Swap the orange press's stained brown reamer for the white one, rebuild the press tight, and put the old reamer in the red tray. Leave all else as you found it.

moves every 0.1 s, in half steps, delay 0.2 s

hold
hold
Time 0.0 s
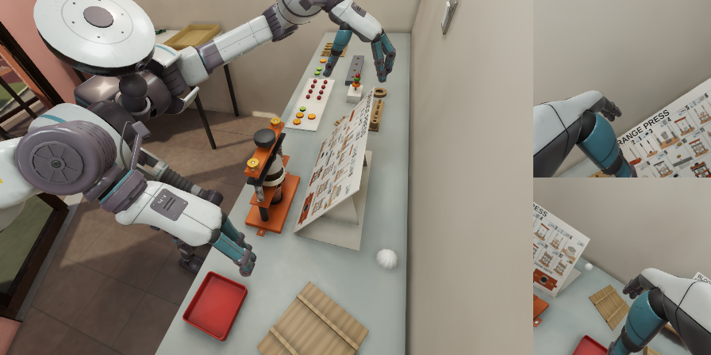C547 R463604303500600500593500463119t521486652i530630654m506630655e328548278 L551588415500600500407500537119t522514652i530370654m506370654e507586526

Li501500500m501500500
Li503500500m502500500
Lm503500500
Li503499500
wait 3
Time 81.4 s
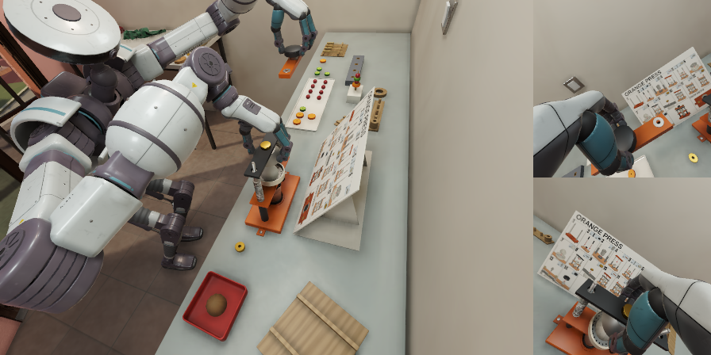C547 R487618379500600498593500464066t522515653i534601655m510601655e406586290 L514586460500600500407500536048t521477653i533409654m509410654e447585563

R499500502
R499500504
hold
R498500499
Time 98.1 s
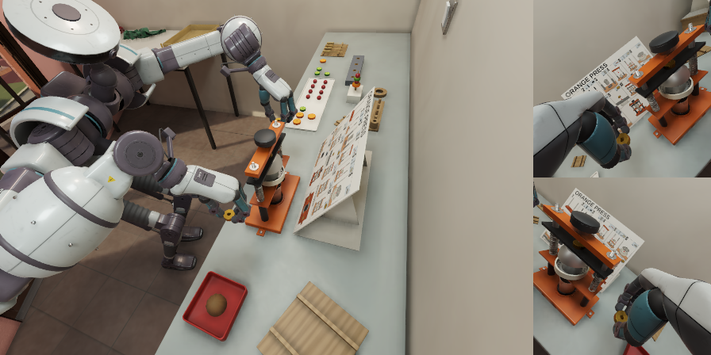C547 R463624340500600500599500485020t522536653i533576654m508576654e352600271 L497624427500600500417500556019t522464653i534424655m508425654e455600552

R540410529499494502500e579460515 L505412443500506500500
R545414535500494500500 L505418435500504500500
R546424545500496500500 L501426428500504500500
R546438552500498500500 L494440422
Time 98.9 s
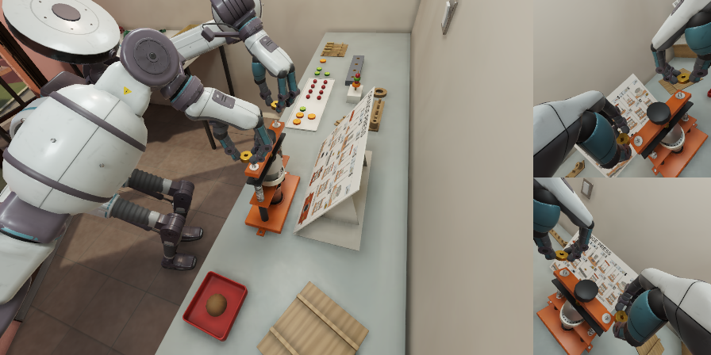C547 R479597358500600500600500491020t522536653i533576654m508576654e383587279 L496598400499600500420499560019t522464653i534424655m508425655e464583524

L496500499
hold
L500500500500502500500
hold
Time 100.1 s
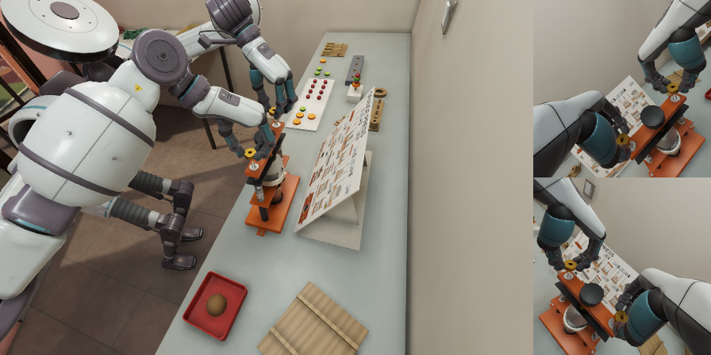C547 R480599360500600500600500491020t522536653i533576654m508576654e384586279 L495600398500600500420500561019t520465653i534425655m509425654e464584523

R500514500 L500514500
R500508500 L500508500
R500506500 L500506500
R500506500 L500506500
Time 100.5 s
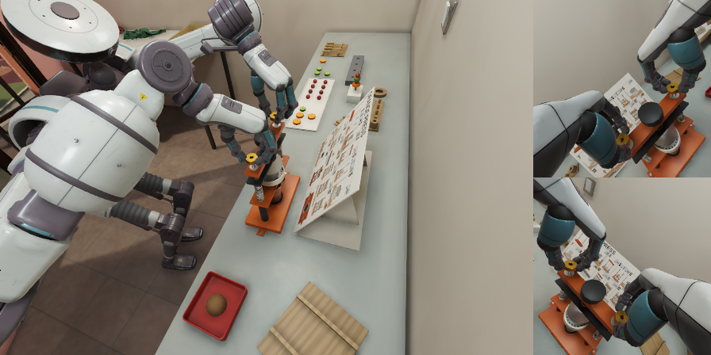C547 R480602360500600500600500491020t522536653i533576654m508576654e383588279 L496603398500600500420500561019t520465653i534425655m509425654e464586523

R500508500 L500508500
R500508500 L500508500
hold
hold
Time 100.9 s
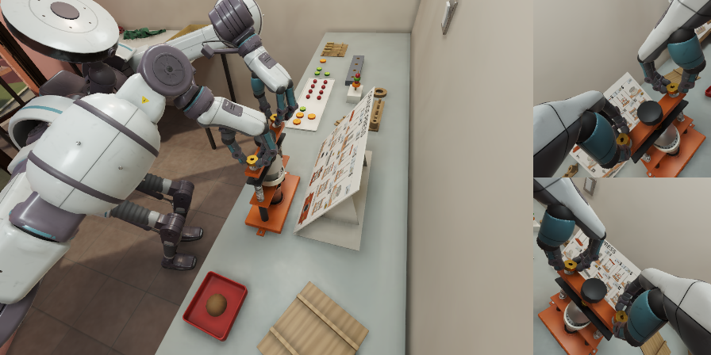C547 R480604359500600500600500491020t522536653i533576654m508576654e383588279 L496605398500600500420500561019t520465653i534425655m509425654e464587524

Lt501485497
hold
hold
R499504502t500506498i500497499m500498499 L499504502t501493498i499504499m500503499
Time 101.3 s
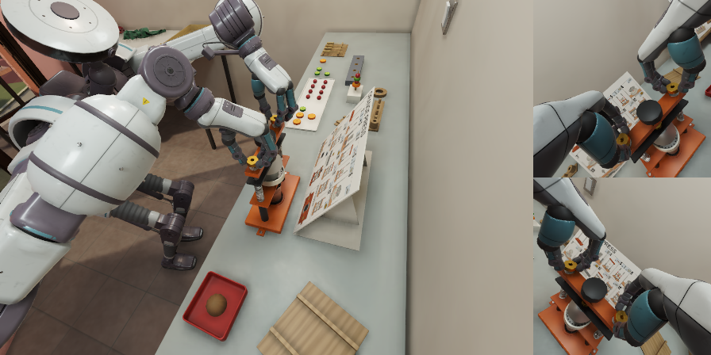C547 R480604359500600500600500491020t522536653i533576654m508576654e383588279 L496605398500600500420500561019t520465654i534425655m509425654e464587524

R499508502t501500500i500499500m500499500 L500508500t500500499i500501500m500501500
R500508500t500499500i500501500m500501500 L500508500t500501500i500499500m500499500
hold
Rt500499500i500501500m500501500 Lt500501500i500499500m500499500
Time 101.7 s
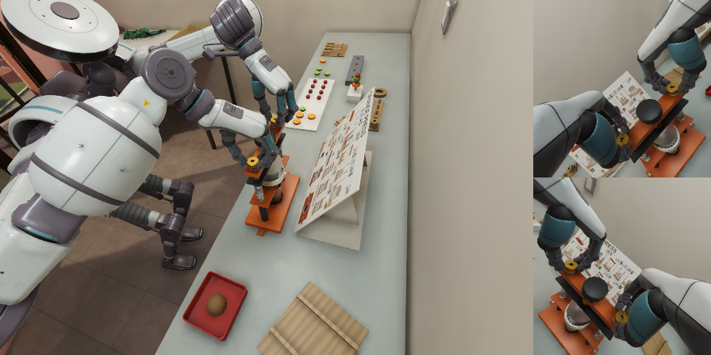C547 R480605360500600500600500491022t522535653i534576655m508577654e382589279 L496606398500600500420500561022t520466653i534424655m509424655e464588524

Rt500499500i500502500m500501500 Li500499500m500499500
R500502500t500495500i500506500m500506500 Lt500505500i500495500m500495500
Rt500492500i500512500m500512500 Lt500507499i499489499m500489499
R500498500t500490500i500512500m500514500 L502500501t501509500i499486499m500485499
R502496499t500494500m501509500 L504498501m500489500
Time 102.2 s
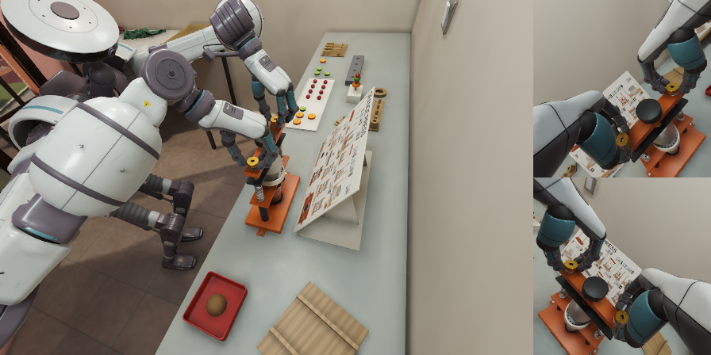C547 R480605360500600500600500491029t521532653i534581654m508581654e382589278 L496606398500600500420500561028t520469654i534420655m509420655e464588524

R506498500m501503500 L507500496t501503500i500495500m500495500
R512500501 L512500493m500500501
R524502511 L526502497
R534500519 L539500500
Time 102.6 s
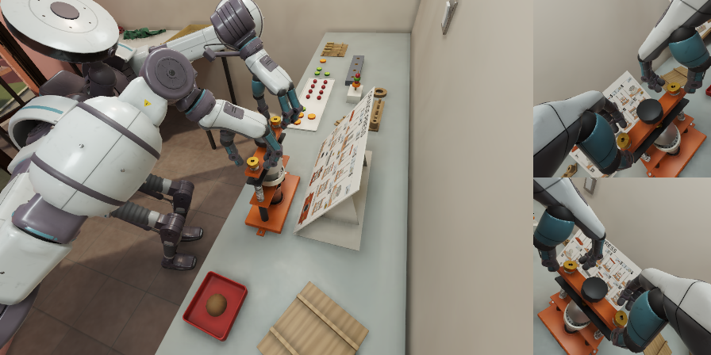C547 R481605360500600500600500491047t521524653i534591655m509592654e383589279 L497606398500600500420500561047t521476653i533408654m509408654e465588523

R539500519 L540502496e502498494
R537502508t501505500e526490513 L536502489t499495500
R534502490t500508500 L528502474t501491500
R528500474t498509499 L514500464t502490500
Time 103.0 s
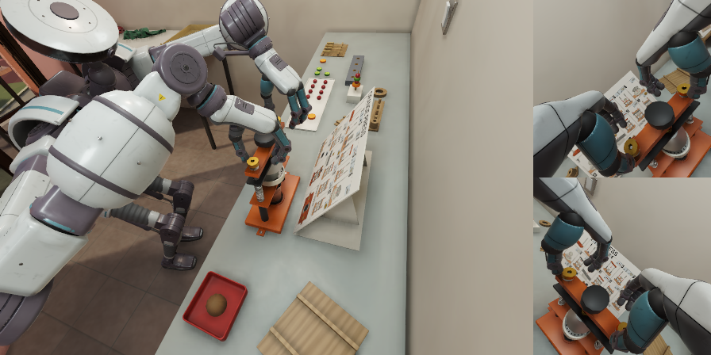C547 R487605363500600500600500491053t522518654i534591655m509591654e391588282 L503606398500600500421500561053t520482653i534408654m509409655e465588521

R516504463t496509499 L496504462t505490500
R501502459t492507499 L481502464t508492500
R484502460t488503499 L467502475t511496500
R470502471t489496500 L458502487t512503501
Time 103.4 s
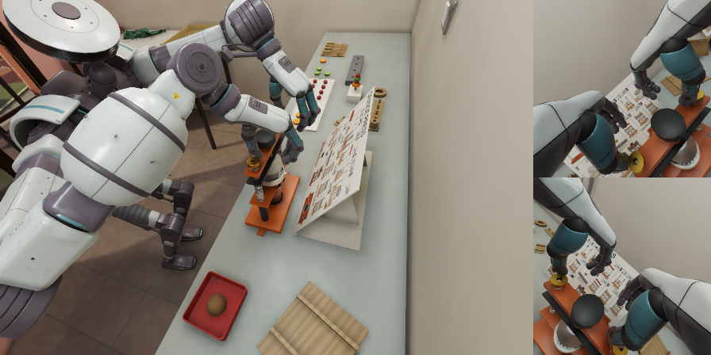C547 R492605360500600500600500490041t530530653i534591655m509591654e390588282 L506606393499600500421500561042t514471653i534408654m509409655e466587516

R462502488t491491501 L461502506t510509501
R463500509t495488502 L471502525t505512502
R473500524t499488502 L488502536t500512501
R487500532t502491501 L505502536t498509501
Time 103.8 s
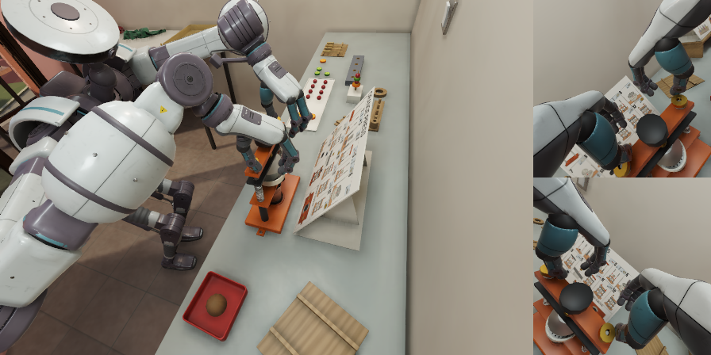C547 R486605354500600500600500490039t516532652i534591655m509591654e384590279 L499606390500600500421500561039t527468652i534408654m509409655e466587517

R504500532t504494501e518484509 L519502528t494507500
R515500531t506498500e529486514 L530502520t492503500
R525500521t506502500e531492515 L535502507t491499500
R535504509t506506500e528500512 L536502491t492494500
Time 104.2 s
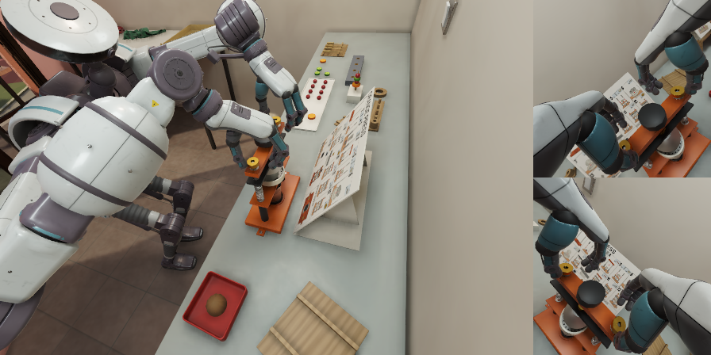C547 R484605361500600500600500491053t516518654i534591655m509591654e387588280 L500606397500600500420500561054t529482654i534408654m509409655e465588522

R536504491t505509500e513498506 L527502476t494491499
R529504477t502511499 L513502466t498488499
R516502465t498512499 L498500462t502488499
R501502459t494510499 L483500464t506490500
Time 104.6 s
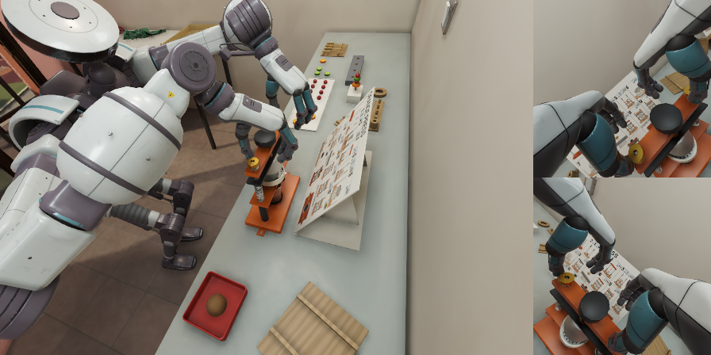C547 R491605363500600500600500491052t526519654i534591655m509591654e391587282 L506606396499600500420499561054t515483653i534408654m509409655e466588518

R486502459t490508499 L470500473t511493500
R473502468t488501500 L459502483t513499501e499488498
R463502484t487493500 L458502501t514506502e497492512
R460502504t490487502 L464502519t511513504
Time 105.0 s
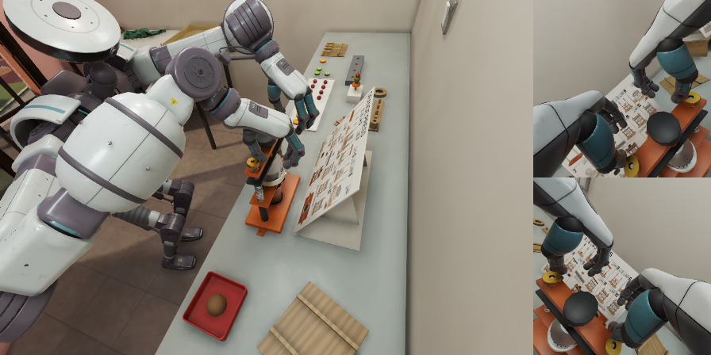C547 R491605356500600500599500490034t528537651i534591655m509591654e386588280 L504606391500600500421500561034t514462650i534408654m509409655e466587515

R469502523t494484502 L484502535t505516503
R483500533t499486502 L502502540t500515502
R494500523t503490501 L507504527t496512501
R499502510t506495501 Lt494508501
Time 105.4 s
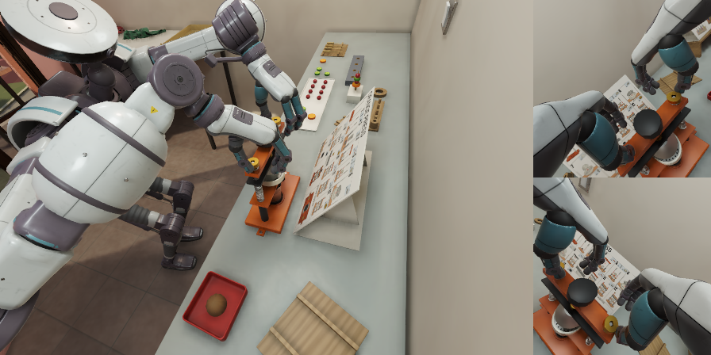C547 R484605357501600500600499490044t513527652i534591655m509591654e384589279 L498606393500600500421500561043t531472653i534408654m509409655e465588520

Rt506499501 Lt493503500
Rt505501500 Lt493499500
Rt504503500 Lt496495499
Rt504504500 Lt497493499
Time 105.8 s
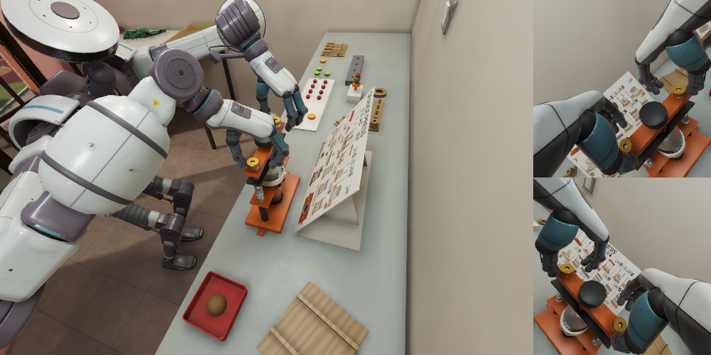C547 R484605359500600500600500491052t519519654i534591655m509591654e385589279 L499607396500600500420500561053t525482654i534408654m509409655e465588522

R504500507t503504500 L507500504t499493499
R512500518t502505500 L520500510t499493499
R523502521t501505500 L531500508t499492499
R533502515t501507500 L538502498t498490499
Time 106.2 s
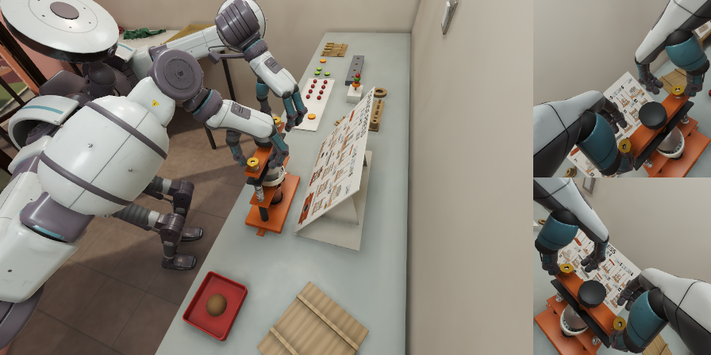C547 R484605360500600500600500491051t522520654i534591655m509591654e386588280 L499607397500600500421500561051t522480654i534408654m509409655e465588522

R535502501 L532502482t499489499
R531504484t499509499 L521502468t502489499
R520504470t497509499 L504502462t504491500e504488470
R508502461t494507499 L487500461t505494500
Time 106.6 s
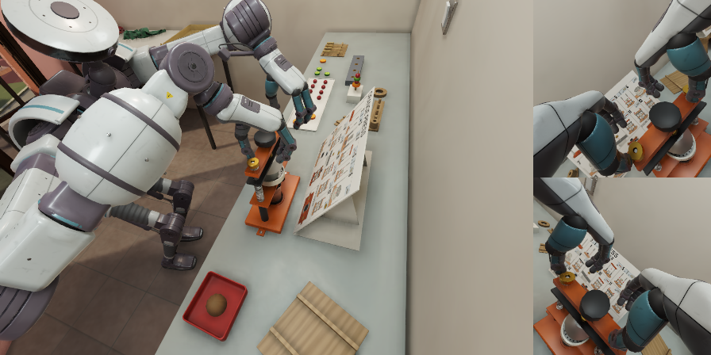C547 R490605363500600500600500491049t526522654i534591655m509591654e391588282 L506607396499600500420500561047t517476653i534408654m509409655e466589519

R492502461t490504499 L475500471t507498501
R478502467t489498499 L465502484t507503501
R468502481t491492500 L463502500t507508502
R463502498t494488501 L467502516t505512502
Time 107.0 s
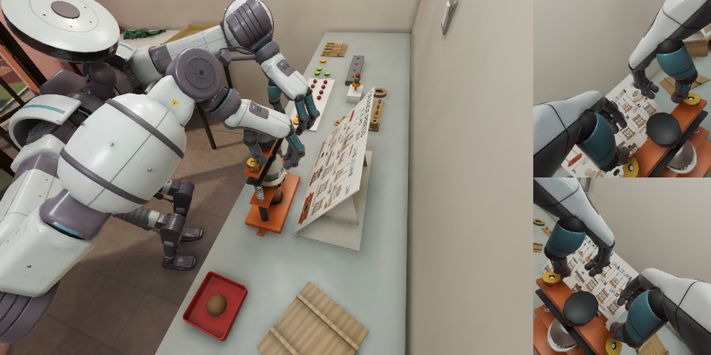C547 R491605356500600500600500490034t525537652i534591655m509591654e387589280 L504607390500600500421500561035t519463652i534408654m509409655e466587515

R468500518t498487502e485492496 L478502529t501514502
R478500529t501488502e501492502 L494502538t498514501
R493500535t503491501e513492506 L511502536t495511500
R509502536t506495501 L526502528t492507500
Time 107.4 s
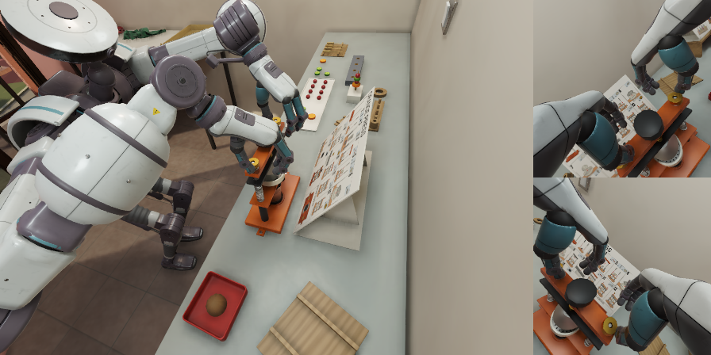C547 R484606356501600500600500491045t514526652i534591655m509591654e383589279 L498607393500600500420500561043t529472653i534408654m509409655e465588520

R522502527t506499501 L534502513t491502500
R531504515t506503500 L536502497t492498500
R533504499t505507500 L529502483t495494499
R531504484t503510500 L520502472t498491499e504494476
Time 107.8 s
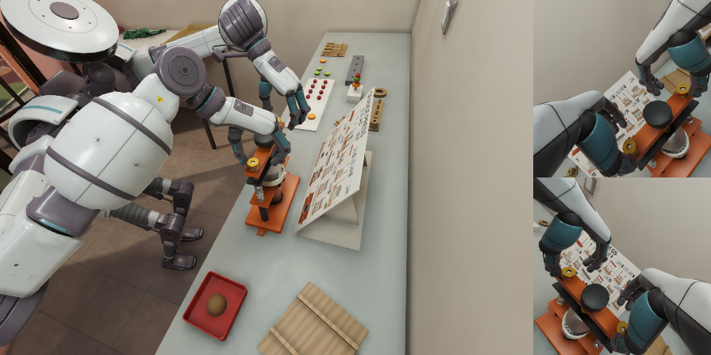C547 R486605363500600500600500491056t519515654i534591655m509591654e389587281 L503607398500600500420500560056t522485654i534408654m509409655e465589521

R522502473t499512499 L507502465t501490499e504488470
R510502461t495512499 L491502463t505489500
R494500459t491510499 L475500469t509490500
R479502461t489507499 L461504477t513494501
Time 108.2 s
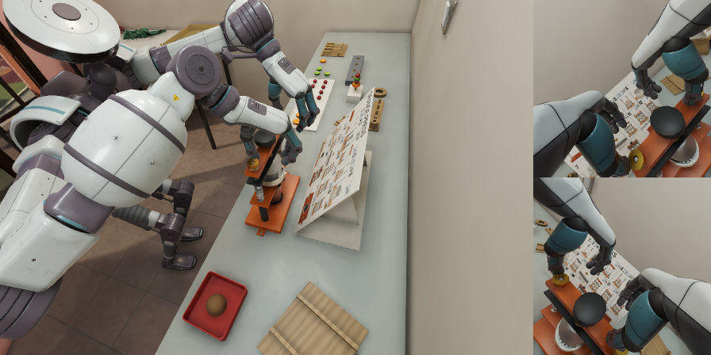C547 R492606361500600500600500490051t532520654i534591655m509591654e390588282 L507607393499600500421499561051t511479652i534408654m509409655e466587516

R465502474t486498500 L455502490t516501502
R457504491t488491501 L457502507t516510503
R460502512t491486502 L472502528t510516503
R475500533t497485502 L491502541t504515502
